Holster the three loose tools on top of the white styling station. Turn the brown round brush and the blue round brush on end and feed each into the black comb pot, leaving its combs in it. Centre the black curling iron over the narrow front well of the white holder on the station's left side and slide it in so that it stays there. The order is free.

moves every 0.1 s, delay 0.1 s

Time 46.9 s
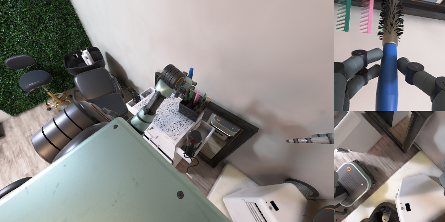C553 R646616301482592535598515513126t500425646i512574647m488574647e602592231 L529606380542567562417501556016t500517645i512484646m488484646e457621309

L499504500
L499504499
L499504499
L499505499
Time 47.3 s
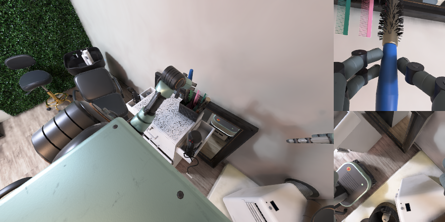C553 R646616301482592535598515513126t500425646i512574647m488574647e602592231 L529608380542567561417501556016t500517645i512484646m488484646e456621308

L499505499
L499504499
L499504499
L499505499
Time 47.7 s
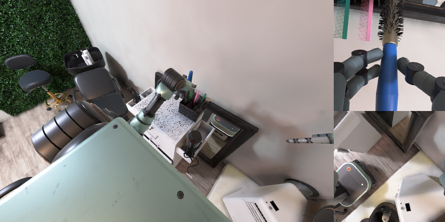C553 R646616301482592535598515513126t500425646i512574647m488574647e602592231 L529611380542567561417501556016t500517645i512484646m488484646e455622307

L499504499
L499504498
L499504498
L500504499
